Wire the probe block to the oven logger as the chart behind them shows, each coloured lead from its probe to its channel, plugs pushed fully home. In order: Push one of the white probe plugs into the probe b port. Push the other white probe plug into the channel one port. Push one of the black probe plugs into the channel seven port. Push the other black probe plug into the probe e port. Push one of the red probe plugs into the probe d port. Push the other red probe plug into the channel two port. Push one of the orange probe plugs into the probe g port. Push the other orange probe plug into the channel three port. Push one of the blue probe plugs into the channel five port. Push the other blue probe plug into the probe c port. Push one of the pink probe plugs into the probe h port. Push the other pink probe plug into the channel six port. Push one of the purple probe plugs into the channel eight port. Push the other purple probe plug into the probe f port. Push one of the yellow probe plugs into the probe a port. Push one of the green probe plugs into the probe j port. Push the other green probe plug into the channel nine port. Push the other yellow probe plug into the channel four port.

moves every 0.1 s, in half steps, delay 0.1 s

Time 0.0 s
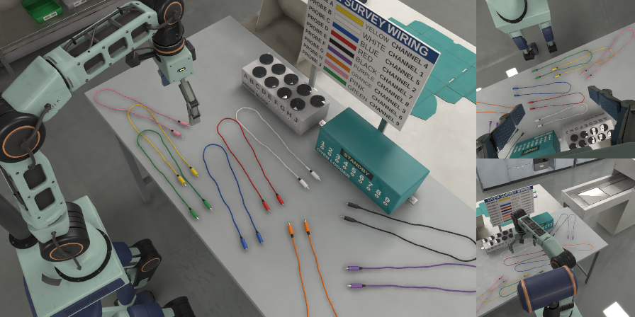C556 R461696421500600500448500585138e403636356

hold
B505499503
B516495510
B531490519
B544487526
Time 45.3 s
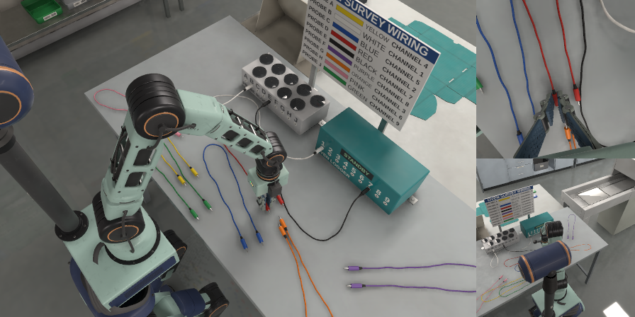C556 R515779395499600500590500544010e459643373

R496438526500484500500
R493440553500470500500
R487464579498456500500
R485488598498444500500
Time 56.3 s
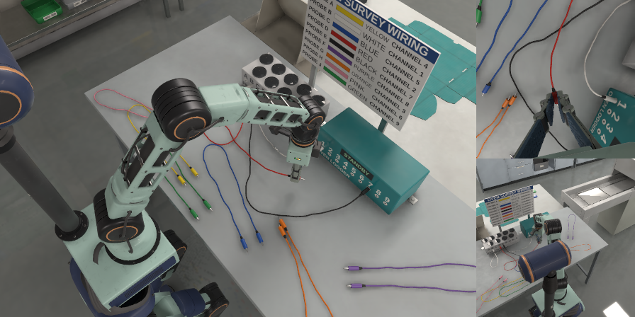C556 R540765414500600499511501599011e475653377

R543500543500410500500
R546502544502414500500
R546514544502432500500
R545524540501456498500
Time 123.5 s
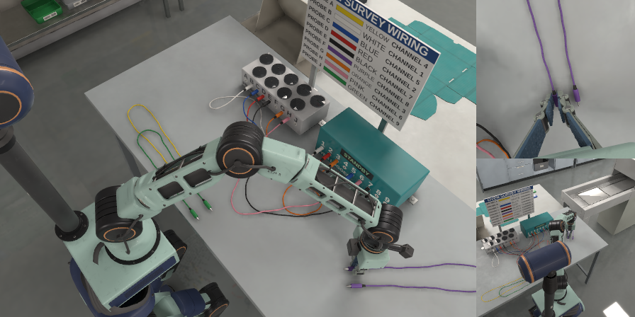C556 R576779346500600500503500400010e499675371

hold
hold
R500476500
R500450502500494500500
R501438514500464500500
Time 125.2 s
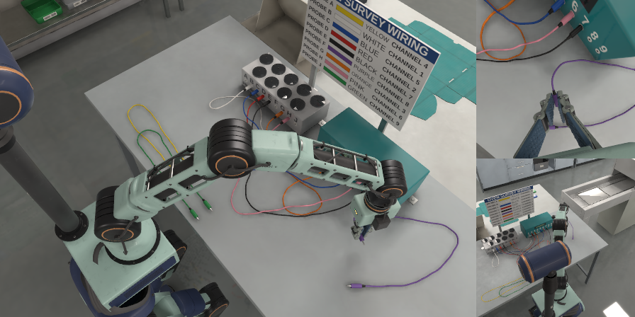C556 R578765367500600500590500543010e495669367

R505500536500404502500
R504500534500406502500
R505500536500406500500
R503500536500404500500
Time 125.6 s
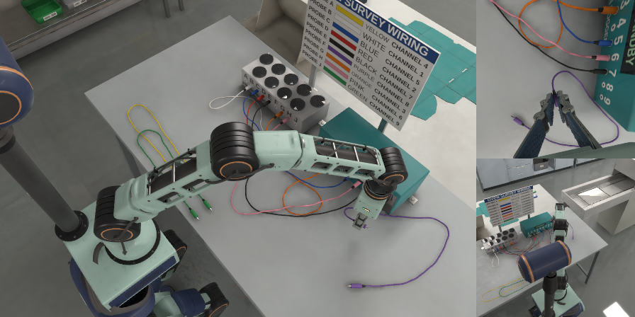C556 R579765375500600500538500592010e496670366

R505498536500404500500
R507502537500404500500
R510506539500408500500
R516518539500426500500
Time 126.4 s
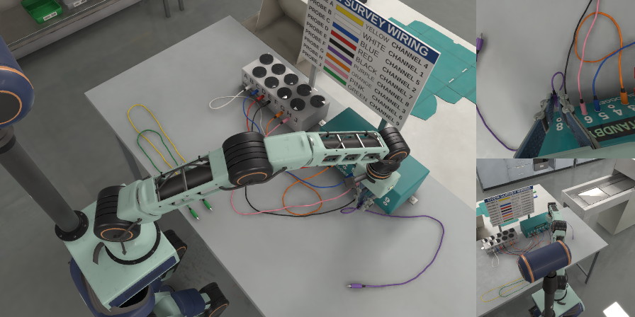C556 R585770391500600500437500577010e503682369

hold
R500500500
hold
hold
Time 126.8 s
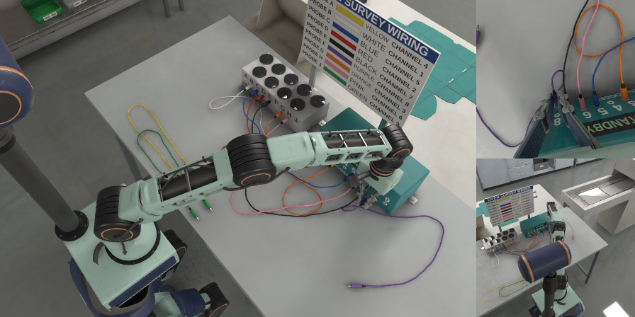C556 R587770392500600500437500578010e504682369

R506502499
R512504497
R514504499
R511504501
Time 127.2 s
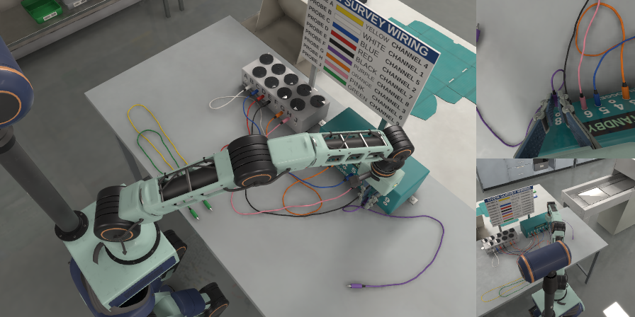C556 R588770392500600500437500578010e505685369

R509502502
R509502502
R510500506
R510500508
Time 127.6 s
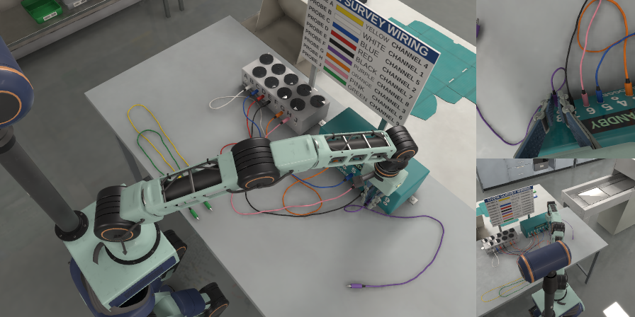C556 R590771392500600500437500578010e507688370

R511500510
R515502513
R518502516
R520502516
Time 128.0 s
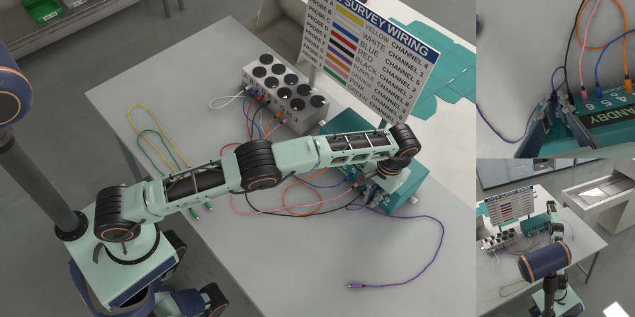C556 R592771394499600499437500578010e508694373

R523502519
R523502517
R513502511
R505502505
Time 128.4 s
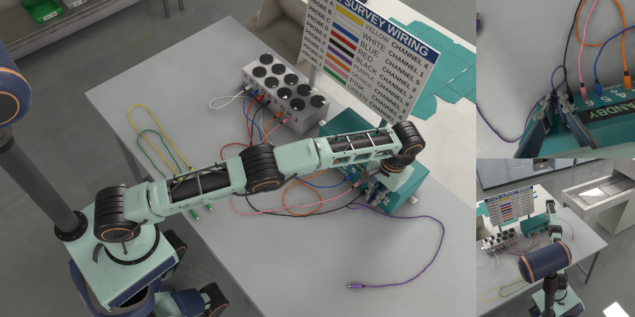C556 R593771395498600499437500578010e510699374

R502500501
hold
R503500503
hold
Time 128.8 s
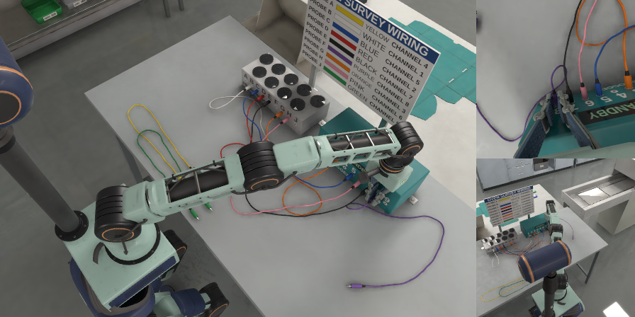C556 R593771395499600499437500578010e509695373

R500500500500500500500
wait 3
R500500500500500500510
R500500500500500500509
hold
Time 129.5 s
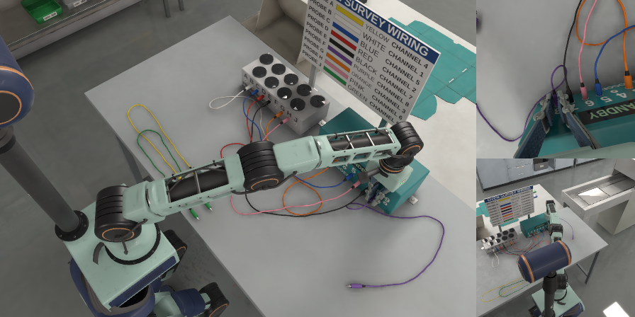C556 R593771395499600499437500578013e509695373

hold
hold
R492480494501500498500
R482458484503502497503
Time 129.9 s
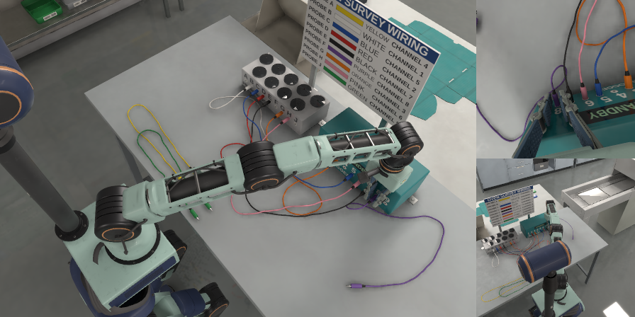C556 R593771395499600499437500578019e508692372

R464450463504520499500
R451464444502542500504
R460478436500568500500
R475490442500590502500
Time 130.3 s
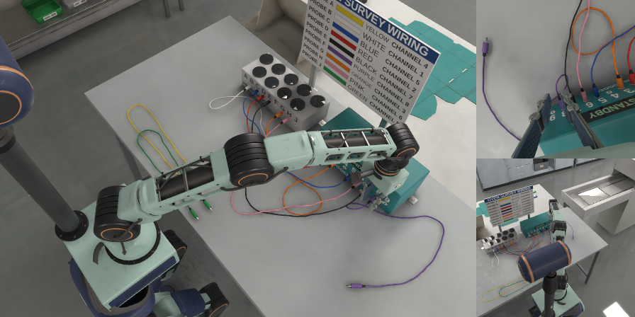C556 R585762385501600501456500590024e499674365

R487500448501598504500
R490502453500596502505
R492500450500600500500
R492502452500600502500
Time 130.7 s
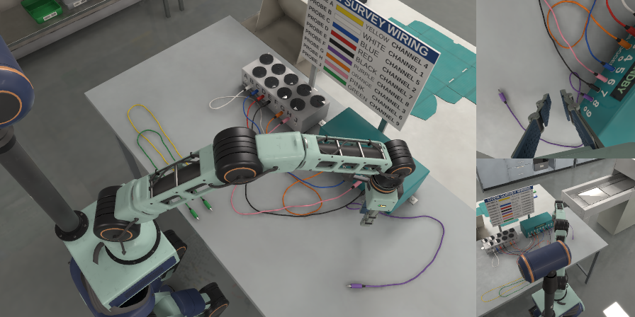C556 R582761374501600501528499596029e496670365

R492500450500600502500
R490502451500598500504
R490500451500598500500
R492500452500598500500
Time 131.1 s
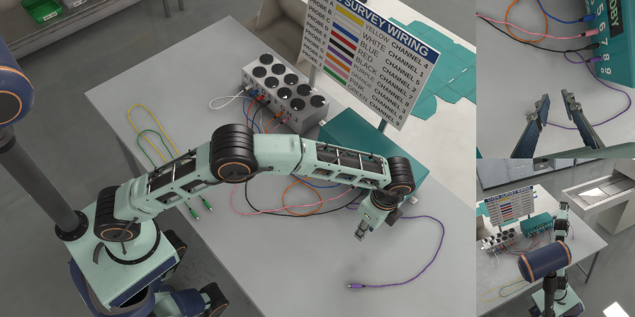C556 R580761363501600501587499550033e495669365

R492502450500600500500
R492502450500598500505
R492500450500598502500
R490500453502598501500e501500494
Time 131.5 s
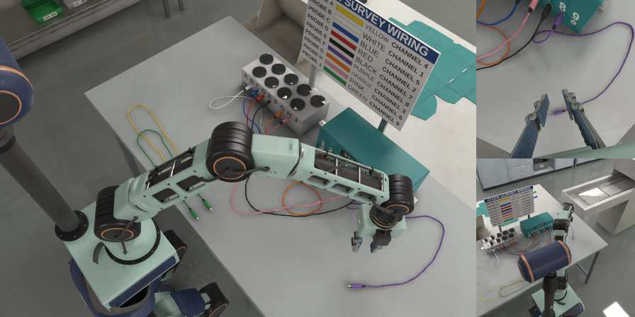C556 R578762352501600501597500476038e495669365

R492502452500598500500e501500494
R491502449500600500504
R492502450500600500500
R490504453500596500500
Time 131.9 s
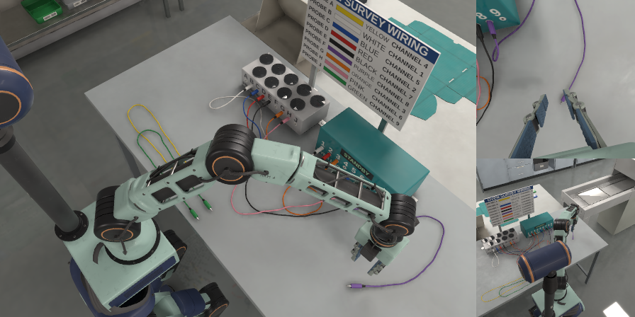C556 R577762341501600501553501415042e495669364

R493514463500580500500
R496526474500556500500
R499522486500530500500
hold
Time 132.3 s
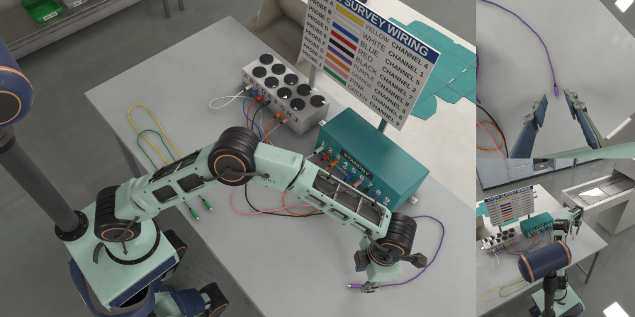C556 R575766333501600501502501400042e497671364

hold
hold
hold
R500526502499502502483
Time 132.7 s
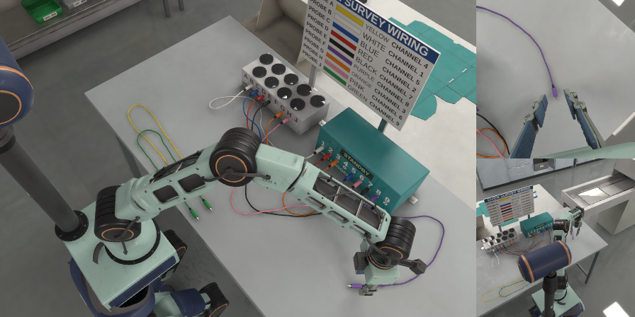C556 R575766333501600501501501400042e497671364

R501552506497502503479
R503560505
R500548502
R500530498
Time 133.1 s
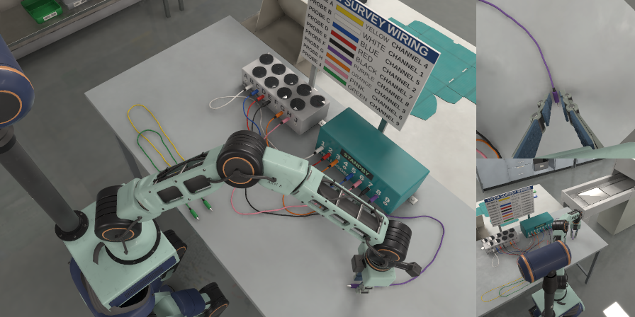C556 R576777334499600500500500400021e500676365

R500516500
R500506500
R500504500500502500500
hold
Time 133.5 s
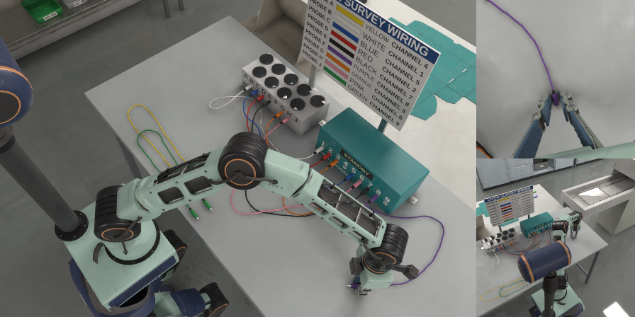C556 R576779334500600500500500400021e501677365

R500504500500500500479
hold
hold
hold
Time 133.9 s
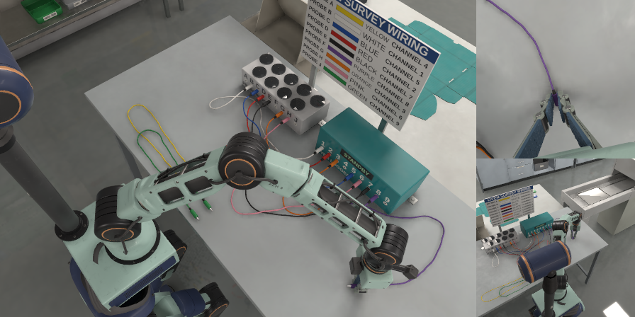C556 R576779334500600500500500400011e501677365

hold
hold
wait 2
R500476498
R499452502500496500500
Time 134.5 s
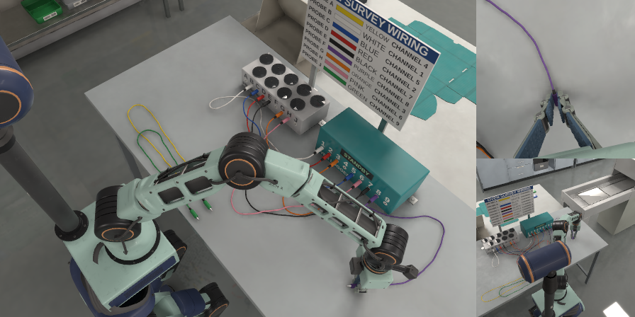C556 R576779334500600500500500400010e500676365

R490438525500480500500
R477440551500462500500
R465462576500442500500
R458488589499428502500
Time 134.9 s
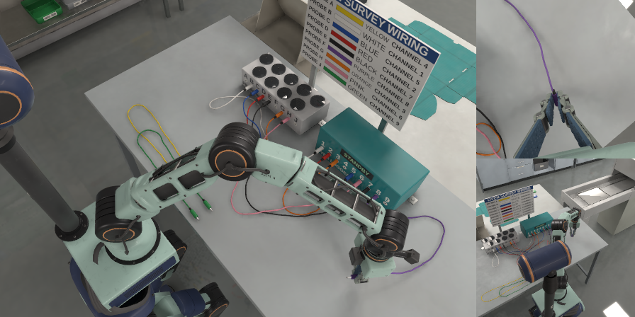C556 R572766342501600500520499402010e492666369

R456500597499422502500
R456500599500424502500
R454498600500424502500
R456500597500424502500
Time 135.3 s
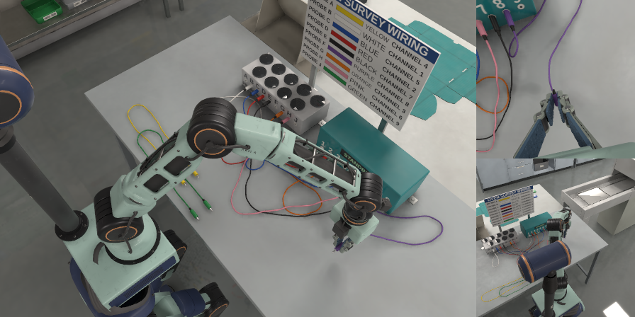C556 R562766363501600499572499430010e482657375

R455500595500424502500
R454500598500422502500e469478508
R456498597500424502500
R455498595500424502500
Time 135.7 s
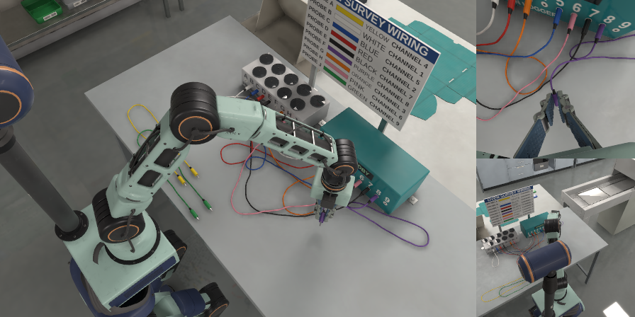C556 R552766385500600499598499483010e475653378

R454500598500422502500
R456500597500424502500
R456500597502424501500
R456500597502424501500
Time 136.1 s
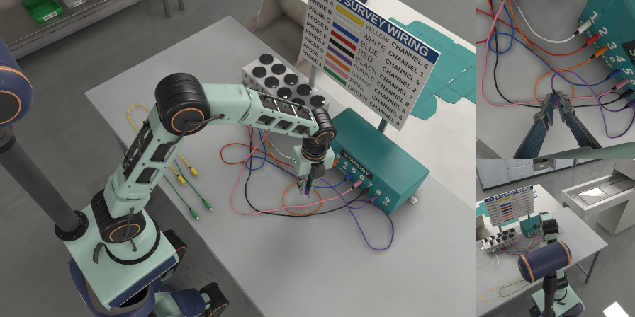C556 R542766406500600499591500541010e470651382

R456500597500424500500
R456500597500424500500
R456500597500424502500
R456500597502424501500
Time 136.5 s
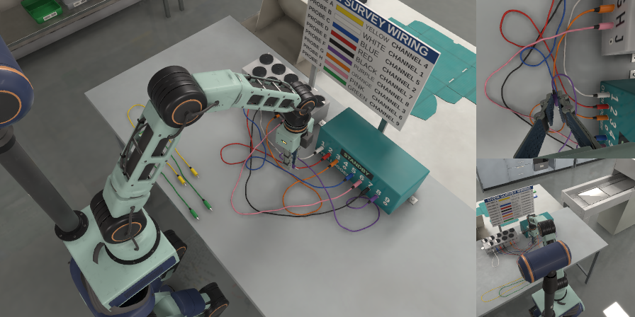C556 R532766428500600499553501585010e469651387

R456500597502424501500
R456500597500424500500
R454500600500422500500
R454500598502424501500
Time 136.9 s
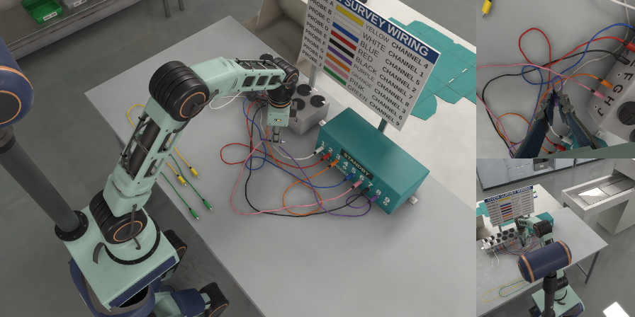C556 R521766449500600499496501600010e469655394

R455500595502424501500e514526532
R463504592500428500500e517534535
R484518576500450500500
R506530556502472500500
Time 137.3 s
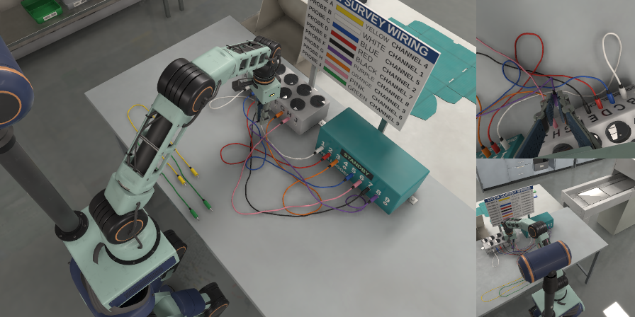C556 R512766470500600499444501583010e473662402

R520524538502486500500
R524510523
R517502510
hold
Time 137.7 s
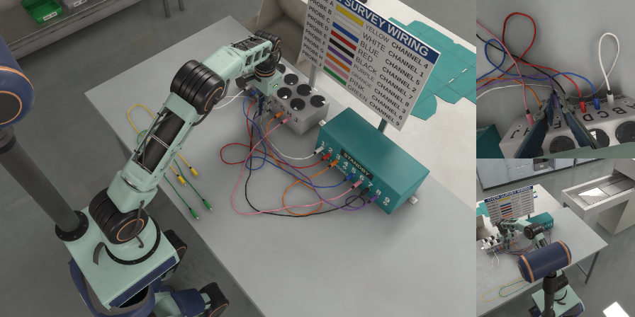C556 R516770477500600499436500577010e476668407

hold
hold
hold
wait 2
R504500499
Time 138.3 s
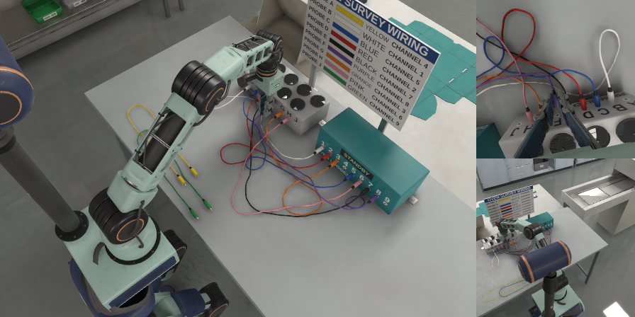C556 R517770478500600500436500577010e476668407

R510502498
R512502497502502500500
R510502500
R509502502
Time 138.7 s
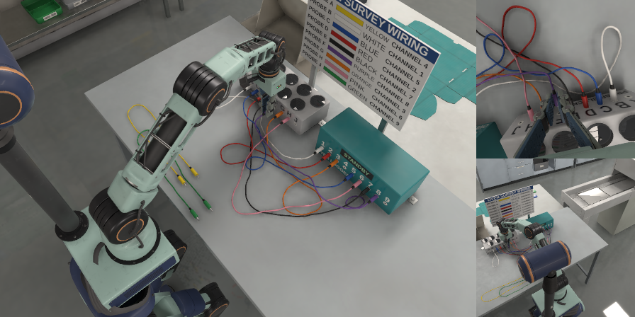C556 R519771477500600500437500578010e477669406

R507502502
R507500504
R508500508
R511500510
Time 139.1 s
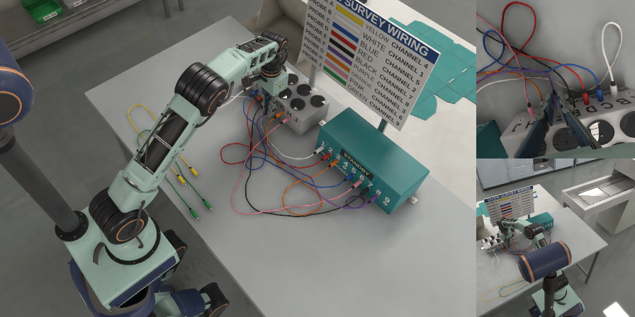C556 R520771478500600500437500578010e478670407

R513500511
R517500512
R518502514
R520502516
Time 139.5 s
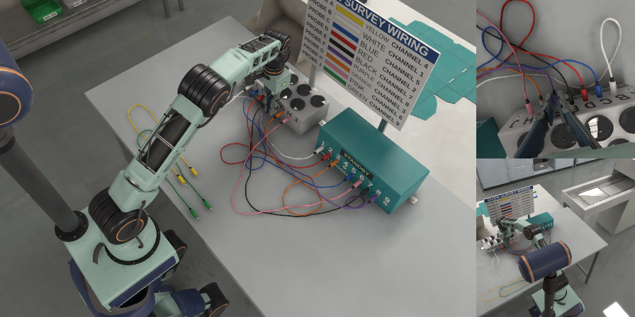C556 R522771480499600499437500578010e479673409

R523502517
R510502508
R502502501503500497500
R500500500
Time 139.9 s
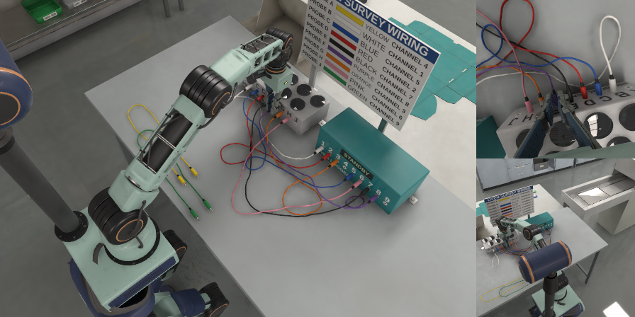C556 R523771480499600500437500578010e479674410

hold
hold
R502500500500500500510
R502500500500500500509
hold
